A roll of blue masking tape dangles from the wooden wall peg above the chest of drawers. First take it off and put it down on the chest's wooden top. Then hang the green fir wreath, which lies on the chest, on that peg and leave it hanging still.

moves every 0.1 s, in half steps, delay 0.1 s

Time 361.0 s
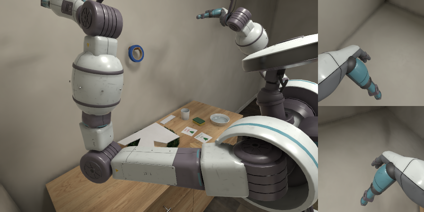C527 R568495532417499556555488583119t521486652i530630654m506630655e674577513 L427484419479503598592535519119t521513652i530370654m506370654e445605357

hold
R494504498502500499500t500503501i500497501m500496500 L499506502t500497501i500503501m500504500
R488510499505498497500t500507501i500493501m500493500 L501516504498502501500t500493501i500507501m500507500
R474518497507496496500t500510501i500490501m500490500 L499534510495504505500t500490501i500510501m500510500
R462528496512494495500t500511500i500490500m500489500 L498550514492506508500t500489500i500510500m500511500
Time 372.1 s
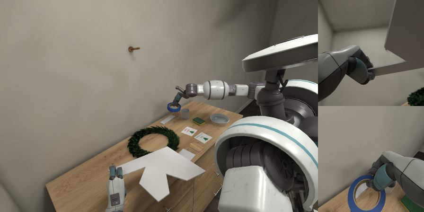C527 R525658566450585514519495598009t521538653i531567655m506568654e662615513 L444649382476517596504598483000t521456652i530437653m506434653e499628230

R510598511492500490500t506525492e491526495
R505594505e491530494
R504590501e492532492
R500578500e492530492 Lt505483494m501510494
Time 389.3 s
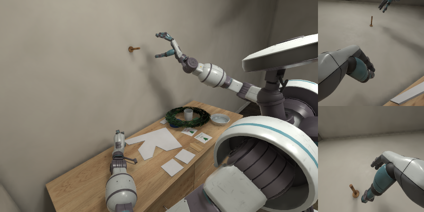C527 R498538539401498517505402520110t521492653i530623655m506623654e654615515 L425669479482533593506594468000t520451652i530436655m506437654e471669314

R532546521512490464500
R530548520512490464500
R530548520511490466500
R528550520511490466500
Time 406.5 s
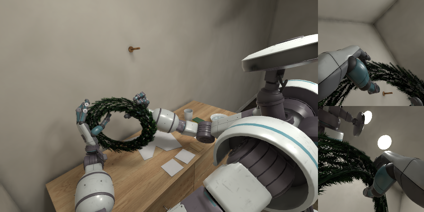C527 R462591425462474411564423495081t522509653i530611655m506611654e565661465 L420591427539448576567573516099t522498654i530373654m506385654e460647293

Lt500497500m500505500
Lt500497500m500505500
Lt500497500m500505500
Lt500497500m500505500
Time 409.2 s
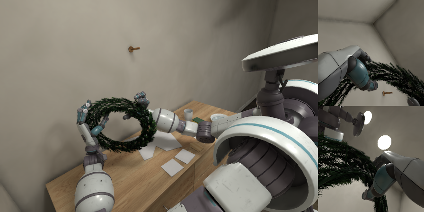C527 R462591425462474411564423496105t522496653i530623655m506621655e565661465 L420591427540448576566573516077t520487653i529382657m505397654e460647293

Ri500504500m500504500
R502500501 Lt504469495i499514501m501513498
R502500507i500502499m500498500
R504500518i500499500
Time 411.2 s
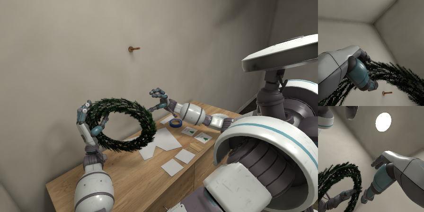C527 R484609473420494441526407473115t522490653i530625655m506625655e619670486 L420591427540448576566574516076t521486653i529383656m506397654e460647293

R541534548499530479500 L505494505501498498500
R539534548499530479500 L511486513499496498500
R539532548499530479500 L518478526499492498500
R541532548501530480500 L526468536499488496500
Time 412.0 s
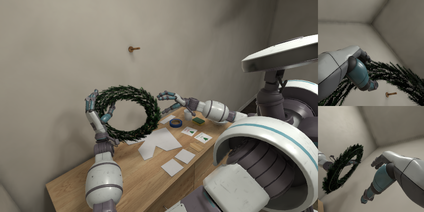C527 R500624497405525482481406471115t522490653i530625655m506625655e661662490 L429579442526450582564573524076t521486653i529383656m506397654e462655303

R539534548502530478500 L547446564497478497500
R539532550504530478500 L545446564497478495500
R539534550504530478500 L547446564497478495500e549566612
R539532550502530478500 L547444564497478497500e560562626
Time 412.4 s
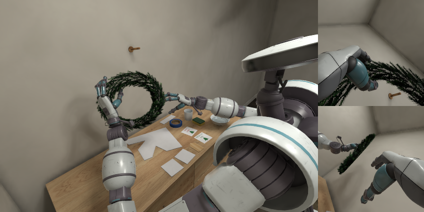C527 R508632507408539501462411475115t522490653i530625655m506625655e673654492 L437569454514452587561573531076t521486653i529383656m506397654e467665317

R537532549502528476500 L547444564497478497500e565556635
R537532549502528476500 L546448566497480495500e573550644
R537532549502530476500 L545446566497478495500t504470496i499512502m500514498e567530638
R535532549504530478500 L546444566499478498500
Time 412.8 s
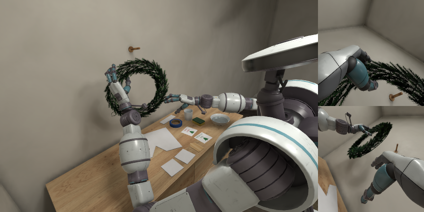C527 R516640519418554521443420484115t522490653i530625655m506625655e686637497 L446558469499455589557573538076t521486653i529383656m506397654e479676345

R532526544503526480500 L543442563499480498500
R528526534503520482500 L537444564497480497500e508468587
R519516528501516488500 L531442564497482497500e473444563
R512512518500510492500 L522442564497484497500e452426549
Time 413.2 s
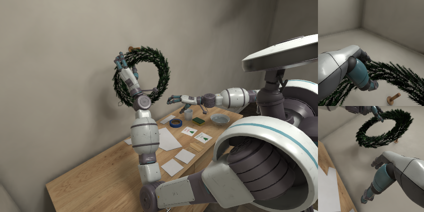C527 R523646528431563536430428494115t522490653i530625655m506625655e691618501 L455545483485456589551573544076t522486653i529382656m505397654e486673368

L515442560497486497500e456424550
R502500501501502498500 L511440559499486498500e461422552
L509440558499488498500e466420551
L508440554499488498500e469418546
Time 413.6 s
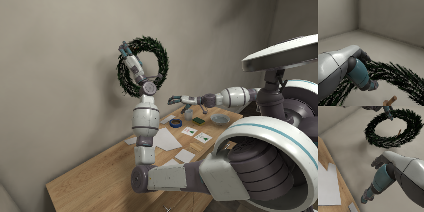C527 R524647530435565538428430496115t522490653i530625655m506625655e692615502 L458533497475458587547574549076t522486653i529382656m505397654e477657379

L507450545499490498500e472424534
L505462535499492498500e473434524
L502474523e480452513
L500482515499498498500t502470496m501513498e485466508
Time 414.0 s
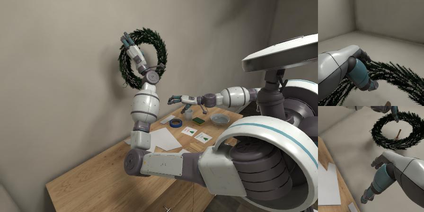C527 R524647530435565538428430496115t522490653i530625655m506625655e692615502 L459523506469459586545574551076t522486653i529382656m505397654e471641387

L500488506
L499496502
hold
hold
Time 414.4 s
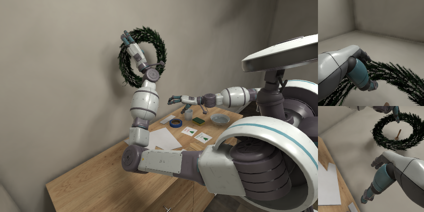C527 R524647530435565538428430496115t522490653i530625655m506625655e692615502 L459522507469460586545574550077t521486653i529382656m506397655e468636388

hold
hold
L501498498502498499500
hold
hold
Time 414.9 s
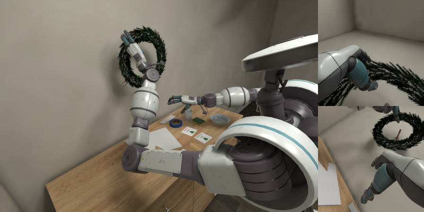C527 R524647530435565538428430496115t522490653i530625655m506625655e692615502 L458521507468460586544574551077t521486653i529382656m506397655e469636388

hold
L489498510501500498500
L477498523499498496500
L464500542497498495500
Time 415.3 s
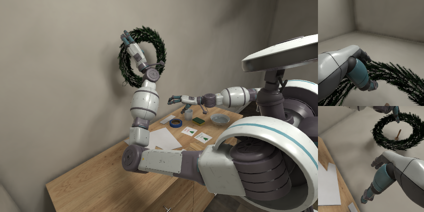C527 R524647530435565538428430496115t522490653i530625655m506625655e692615502 L458522508468460586544574551077t521486653i529382656m506397655e469636389

L452502556497498495500e504470524
L443506559
L444508555
L455518546
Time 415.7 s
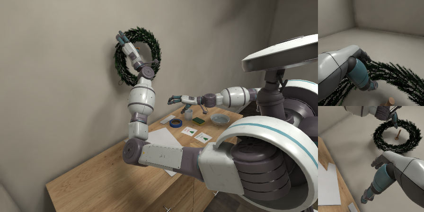C527 R524647530435565538428430496115t522490653i530625655m506625655e692615502 L446522520466462586545574550077t521486653i529382656m506397655e470629395

L469522531
L486526515
L497526503t504470496i500512501
L501518498
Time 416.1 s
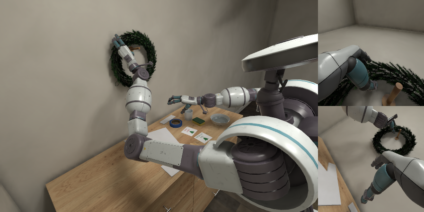C527 R524647530435565538428430496115t522490653i530625655m506625655e692615502 L440528526466462586545574550077t521486653i529382656m506397655e471629396

L500508500
L500500500501500498500
L502500501
hold
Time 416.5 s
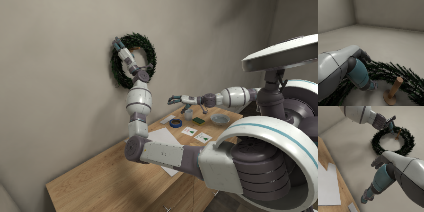C527 R524647530435565538428430496115t522490653i530625655m506625655e692615502 L440530526466463586545574550076t521486653i530383656m506397655e471630396

hold
Rt500498500i500502500m500502500 L501498498500500500500t503478498i499508502m500510499
Rt500496499i500504499m500505500 Lt501492500i500503501m500504500
Lt500501500i500501500m501500500
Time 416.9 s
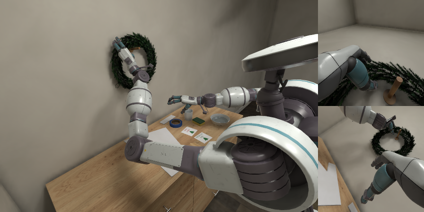C527 R524647530435565538428430496116t522490653i530626654m506626655e692615502 L440530526466463586545574550076t521486653i530382656m506397655e471630396

Li500501500m500499500
Ri500503499 Lt501500500i500499500
Lm500499500
Lt501501500i500498500m500497500
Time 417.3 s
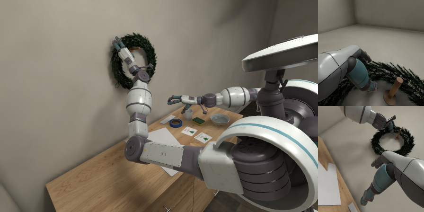C527 R524647530435565538428430496119t522487652i530627655m506630655e692615502 L440530526466463586545574550081t520489653i530381656m506396655e471630396

Lt501507500i500495499m500490499
L500500500t501516500i500492498m500487500
Lt501517500i500493498m500486500
Lt501514500m500488500
